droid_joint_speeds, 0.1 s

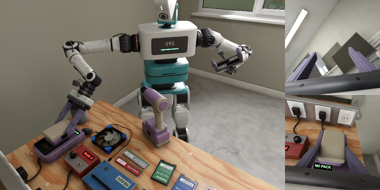R joints 112 88 -126 119 -153 73 93, 489 -560 94, 58 -58 -58, -71 -71 0, 76. L joints -23 65 1 141 -111 -31 -50, 412 193 337, 65 -50 57, -22 -84 -49, 100. Torso joints 385. Camera 1210 -236 693, -84 5 -54, 9 99 -4

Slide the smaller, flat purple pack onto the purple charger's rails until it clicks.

[-0.05, -0.14, 0.04, -0.41, 0.10, -0.28, -0.10, 0.49, 0.00, 0.00, 0.00, 0.00, 0.00, 0.00, 0.00, 0.22, 0.000]
